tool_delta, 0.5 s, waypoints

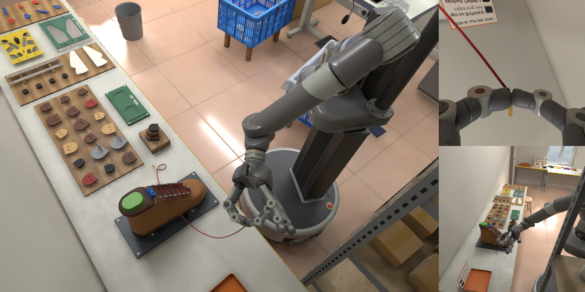R 115 813 308, -14 29 -95, 86 -44 -26, 0, tips 0 -11 158, 30 112 167, 0 8 161, -30 104 172. Base. Camera 1128, 4 82 57, 100 -5 0

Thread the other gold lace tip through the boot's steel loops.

R548385471536501581501t500503498i500500500m500493496r500501499 B500500500
